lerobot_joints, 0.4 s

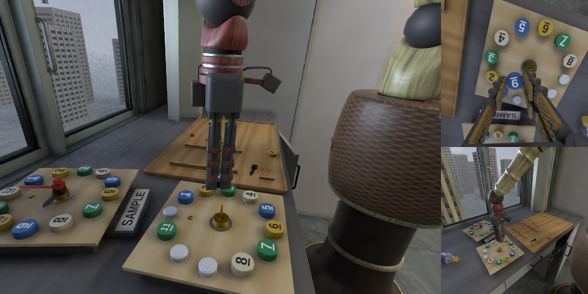R joints -51 32 30 76 -1 42 20, 435 502 130, 0 -1 -100, -53 85 -1, 31. Torso joints 263. Base. Camera 300 835 334, 34 -86 -39, -92 -38 5
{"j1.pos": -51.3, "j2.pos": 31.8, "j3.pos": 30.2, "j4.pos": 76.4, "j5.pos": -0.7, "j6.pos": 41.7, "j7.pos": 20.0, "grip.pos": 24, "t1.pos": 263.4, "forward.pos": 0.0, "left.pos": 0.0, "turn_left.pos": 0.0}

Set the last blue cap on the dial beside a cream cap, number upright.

{"j1.pos": -57.5, "j2.pos": 38.6, "j3.pos": 26.4, "j4.pos": 68.2, "j5.pos": 0.0, "j6.pos": 46.7, "j7.pos": 43.4, "grip.pos": 21, "t1.pos": 263.4, "forward.pos": 0.0, "left.pos": 0.0, "turn_left.pos": 0.0}
